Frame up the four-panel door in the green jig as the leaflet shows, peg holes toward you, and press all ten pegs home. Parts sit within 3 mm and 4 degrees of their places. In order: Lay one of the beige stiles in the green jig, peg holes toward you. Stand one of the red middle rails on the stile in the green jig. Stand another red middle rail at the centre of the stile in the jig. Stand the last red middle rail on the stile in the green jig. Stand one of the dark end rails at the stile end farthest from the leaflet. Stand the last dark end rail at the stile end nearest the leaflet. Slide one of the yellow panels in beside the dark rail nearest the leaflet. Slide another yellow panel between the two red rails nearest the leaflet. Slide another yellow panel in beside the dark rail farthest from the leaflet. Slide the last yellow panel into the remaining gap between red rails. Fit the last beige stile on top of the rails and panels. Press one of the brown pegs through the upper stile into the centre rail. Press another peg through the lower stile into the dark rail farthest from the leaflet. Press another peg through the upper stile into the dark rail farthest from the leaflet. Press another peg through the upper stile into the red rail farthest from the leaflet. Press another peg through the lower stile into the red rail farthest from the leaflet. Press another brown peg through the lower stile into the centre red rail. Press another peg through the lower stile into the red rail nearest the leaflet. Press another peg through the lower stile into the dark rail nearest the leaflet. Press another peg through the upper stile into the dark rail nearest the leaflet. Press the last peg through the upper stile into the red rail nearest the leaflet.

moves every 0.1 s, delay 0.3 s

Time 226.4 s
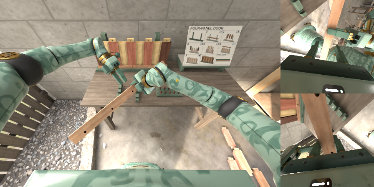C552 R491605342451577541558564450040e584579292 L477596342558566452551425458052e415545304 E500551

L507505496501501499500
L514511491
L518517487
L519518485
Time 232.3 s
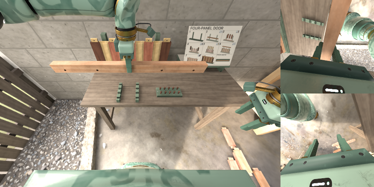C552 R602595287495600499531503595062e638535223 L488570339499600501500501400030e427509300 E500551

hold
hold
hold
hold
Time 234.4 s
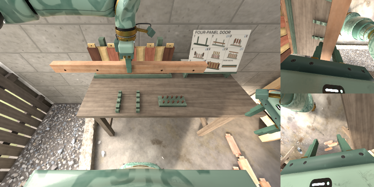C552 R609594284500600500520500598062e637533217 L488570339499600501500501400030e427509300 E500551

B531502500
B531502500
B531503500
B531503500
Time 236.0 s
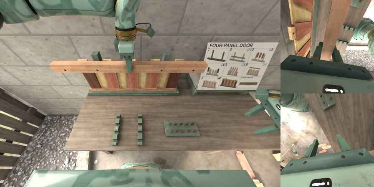C552 R609594284500600500520500598062e637533216 L488570339499600501500501400030e427509299 E500551

B518501500
B515501500
B513501500
B511501500
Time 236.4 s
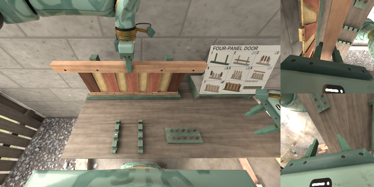C552 R609594284500600500520500598062e637533216 L488570339499600501500501400030e427509299 E500551

B509501500
B507501500
B505500500
hold
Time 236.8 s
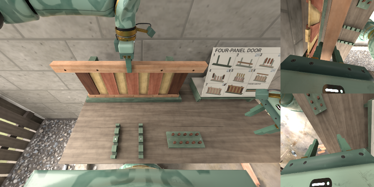C552 R609594284500600500520500598062e637533217 L488570339499600501500501400030e427509300 E500551

hold
hold
hold
hold
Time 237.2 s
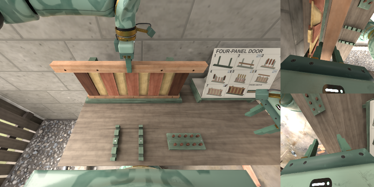C552 R609594284500600500520500598062e637533217 L488570339499600501500501400030e427509300 E500551

hold
hold
L500501508
L499505518
L499508526
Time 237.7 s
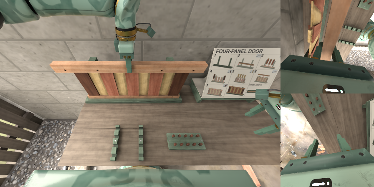C552 R609594284500600500520500598062e637533217 L488570339499600501500501400030e427509300 E500551

L500509528
L500508526
L500506521
L499502512
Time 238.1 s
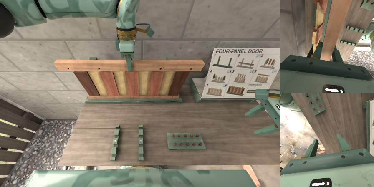C552 R609594284500600500520500598062e637533217 L487572345499600501500501400030e430512302 E500551

L499499504
hold
L500498499
hold
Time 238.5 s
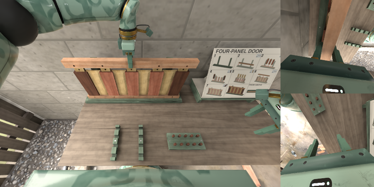C552 R609594284500600500520500598062e637533217 L487576354499600501500501400030e436516303 E500551

L500499502
L500500504
L500501504499500499500
L500501503
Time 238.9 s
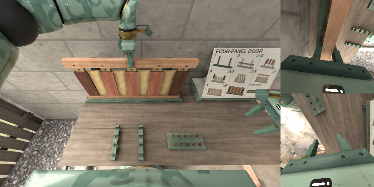C552 R609594284500600500520500598062e637533217 L487576355499600501500501400030e436516304 E500551

L500502502
L500503501
L500504500
L500505501
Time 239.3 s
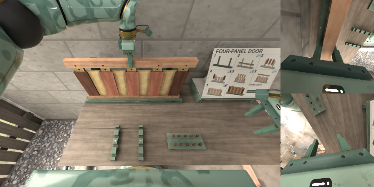C552 R609594284500600500520500598062e637533217 L487577356500600500500500400030e438517304 E500551

L499505501
L500505501
L500506500
L500505501
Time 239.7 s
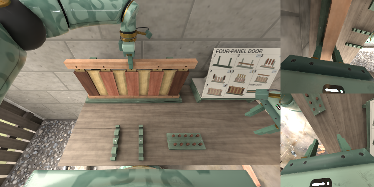C552 R609594284500600500520500598062e637533217 L488579357499600500500500400030e438518305 E500551

L500505501
L500505501
L500506500
L500506500
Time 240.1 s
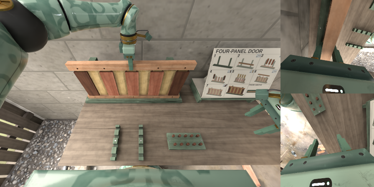C552 R609594284500600500520500598062e637533217 L487581357500600500500500400030e438520305 E500551

L500505500
L500503500
hold
hold
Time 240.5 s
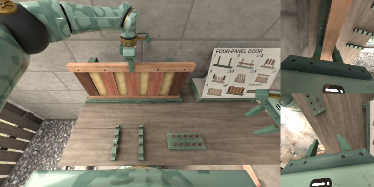C552 R609594284500600500520500598062e637533217 L487584357500600500500500400030e437521305 E500551

L500499500500500500500
hold
hold
hold
L500498500
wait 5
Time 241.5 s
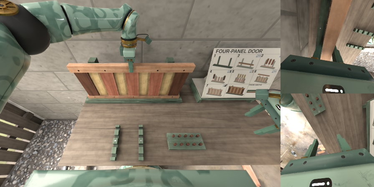C552 R609594284500600500520500598062e637533217 L487585357499600501500501400030e437521305 E500551

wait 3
R493502500500499503497 L500499499500500500514
R485505500500498507500 L500498500
R476509500500496511491 L500490500
R469511500500495515485 L499480500
R465512500501494517500 L496469497
R465512499501494517493 L491465492500499500496
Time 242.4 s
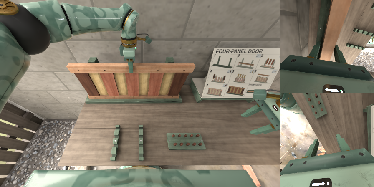C552 R605596284494600500518501598051e637533218 L487584357499600501500501400044e437521305 E500551

R465511499500494517500 L477480482
R465511500500494517492 L464499473500498500500
R464511500501494517500 L457510469500497499500
R465511500501494517494 L456511468499497500495
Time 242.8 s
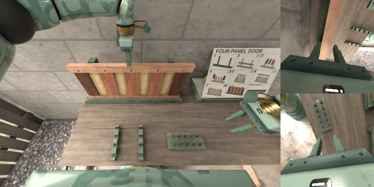C552 R590601285471596499508504600037e638535220 L484572355499600501501501400040e435514303 E500551

R466511499500495517500 L456511467499498500500
R467511499500495517500 L458511468499498500497
R465511499501494517500 L456511467499497500500
R466510499501494517500 L456511467499497501497
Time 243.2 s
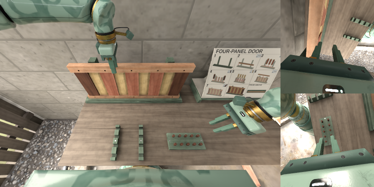C552 R576606285449586495498505600023e638538226 L467575342500600501505501400035e413512298 E500551

R467509499500494517500 L456511467
R469509499500495516500 L457511467499498501497
R475508499501496513500 L457511468499497500500
R482505499501497509500 L456511468500497500497
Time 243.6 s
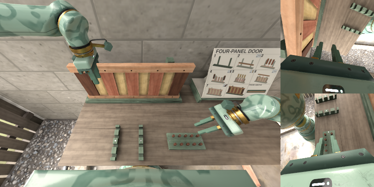C552 R561611284430570490488503599023e638543234 L449580328500600501508501400029e393514287 E500551

R490502500 L455511467500498501500
L456511467499498501500
L457511468499497501500
L457511468499497501500
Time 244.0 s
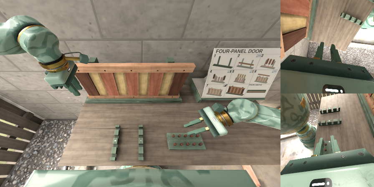C552 R551614284420558485482500598023e637549242 L430584315501600502512502401023e376519271 E500551

L456511467499498501500
L456512467499498501500
L457512467499497501500e493542444
L458511468499497501500e500535446
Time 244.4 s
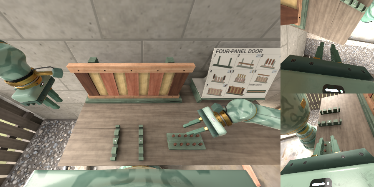C552 R551614284420558486482500598023e637549242 L412589301500600501515501401023e364530250 E500551

L465508474
L475506481499499502500
L486504490
L495502496499499501500
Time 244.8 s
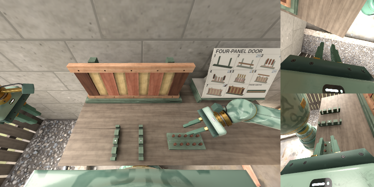C552 R551614284420558486482500598023e637549242 L394594288501600501518501402023e361547226 E500551

L499500499
hold
R500500499500500501500 B500499500
B500493500
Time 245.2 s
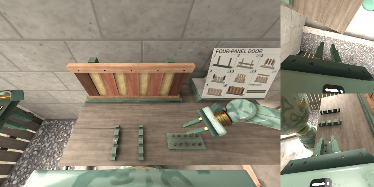C552 R551614284420558486482500598023e637549242 L390595284499600501519501402023e362551218 E500551

B501481500
B501468501
B501460501
B502456501
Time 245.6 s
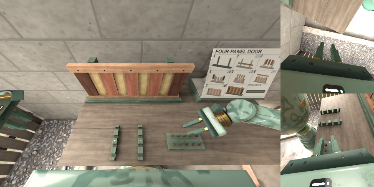C551 R551614284419557486482499598023e638549242 L390596284500600500519500402023e364550218 E500551

B502457501
B501462501
B501473501
B501486501
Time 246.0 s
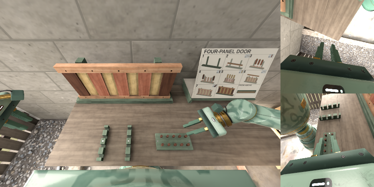C551 R551614284419557486482499598023e634549242 L389595284499600500519501402023e360550218 E500551

hold
hold
hold
hold
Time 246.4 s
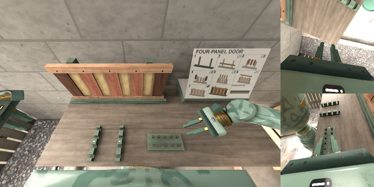C552 R551614284419557486482499598023e636549242 L389595284499600500519501402023e362550218 E500551

hold
hold
R499507500
R500516499
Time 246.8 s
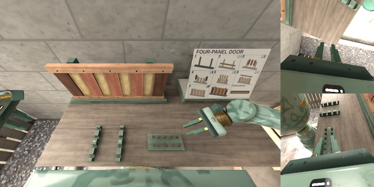C552 R551614284419557486482499598023e636549242 L389595284499600500519501402023e362550218 E500551

R500526499
R499534499
R499537500
R499534500
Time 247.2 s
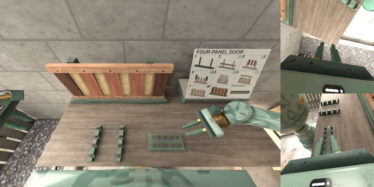C552 R551619284419557486482499598023e636550243 L389595284499600500519501402023e362550218 E500551

R500527499
R501520499
R501511500
R500503500500500499500
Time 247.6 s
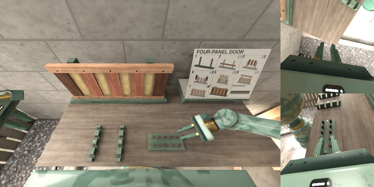C552 R550634284419556485482500598023e634558248 L389595284499600500519501402023e362550218 E500551

hold
hold
R500505500
R500512501
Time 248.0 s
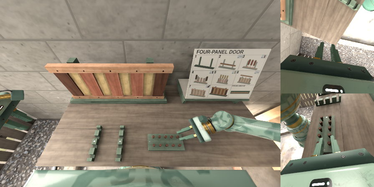C552 R550638284419557485482500598023e633561250 L389595284499600500519501402023e362550218 E500551

R500514500
R500513500
R500508500
R500503500
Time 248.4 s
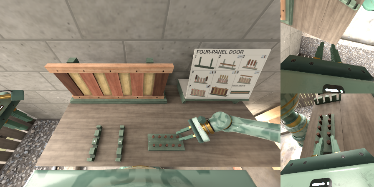C552 R550641284419557486482500598023e632562251 L389595284499600500519501402023e362550218 E500551

hold
R500500499500500500477
hold
hold
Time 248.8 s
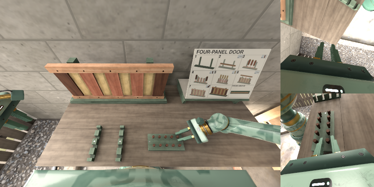C552 R550644284419557486482500598023e631564251 L389595284499600500519501402023e362550218 E500551

hold
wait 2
R500489500
R499479500
R491473504504498498500
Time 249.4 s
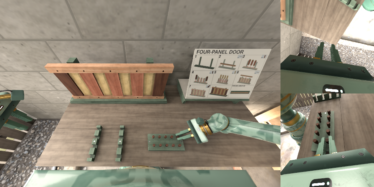C552 R550644284419557486482500598011e631564251 L389595284499600500519501402023e362550218 E500551

R482473508509496496500
R474476513512495495500
R469480516514494494500e494496521
R467482517516493493500
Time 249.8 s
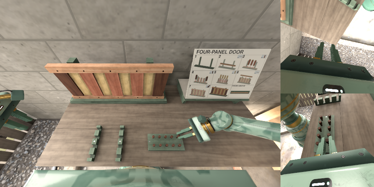C551 R548637285420558486481498598011e633561251 L389595284499600500519501402023e362550218 E500551

R467482517516493493500
R467482517516493493500
R467482517516493493500
R467482517516493493500
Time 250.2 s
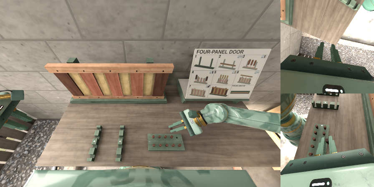C552 R536628291427568492471480594011e630558258 L389595284499600500519501402023e362550218 E500551

R466481518516493493500
R466481518516493493500
R467481518516493493500
R467481518516493492500e466488536
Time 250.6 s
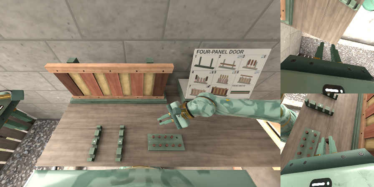C552 R522620298435576501459463583011e623558272 L389595284499600500519501402023e362550218 E500551

R467481518516493492500
R467480517516493493500
R467480517516493493500
R466480518516493493500
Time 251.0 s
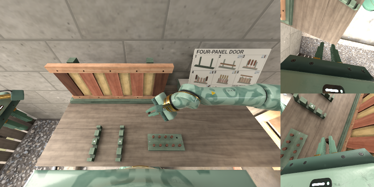C552 R508612306443581513446451568011e610556287 L389595284499600500519501402023e362550218 E500551

R466480518516493493500
R466480517516493493500
R467480517516493493500
R467479517516493493500
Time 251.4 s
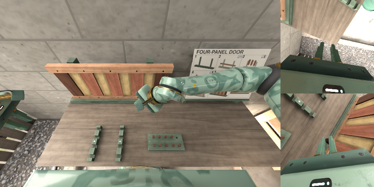C552 R493604314450582527434443549011e593549299 L389595284499600500519501402023e362550218 E500551

R466479518516493493500
R466479517515493493500
R467479518515493493500
R468480521515493494500
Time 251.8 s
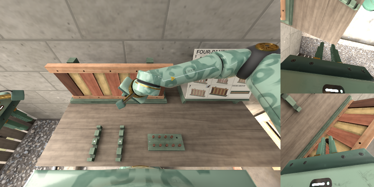C552 R478595321455579541424442528011e575539306 L389595284499600500519501402023e362550218 E500551

R471484524514494495500
R482491525509496497500
R493497524504498498500
R500500514
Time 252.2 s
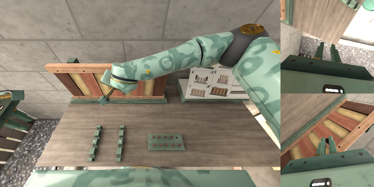C552 R464587329458574553416447508011e558530307 L389595284499600500519501402023e362550218 E500551

R501500505
hold
hold
hold
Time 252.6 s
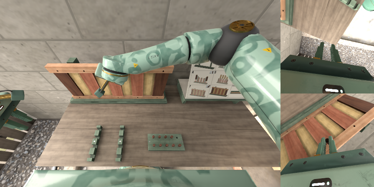C552 R459585338459571557414450500011e553529306 L389595284499600500519501402023e362550218 E500551

hold
R501500499
R501500499
R501500500
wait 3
R500499500
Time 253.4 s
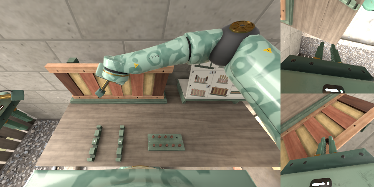C552 R459585339459571558414449500011e553530306 L389595284499600500519501402023e362550218 E500551

R500498503
R499497505
R499497505
R500499505
R500499505
R500500505
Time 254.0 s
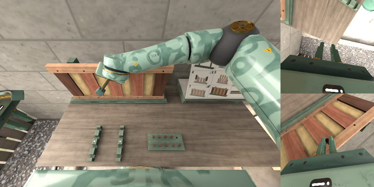C552 R459585340459571557414449500011e553530306 L389595284499600500519501402023e362550218 E500551

R500499505
R500499505
R501499506
R501500506
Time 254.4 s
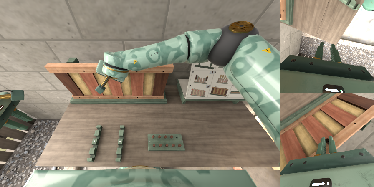C552 R459584342459571557414449500011e553530306 L389595284499600500519501402023e362550218 E500551

R500500506
R500500506
R500500507
R500500507
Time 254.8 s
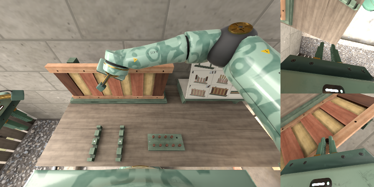C552 R459584345459571557414449500011e553530306 L389595284499600500519501402023e362550218 E500551

hold
hold
R500500500500500500500
hold
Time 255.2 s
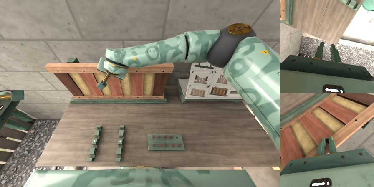C551 R459584347459571557414449500011e553531307 L389595284499600500519501402023e362550218 E500551

hold
hold
R500500500500500500510
R500500500500500500508
hold
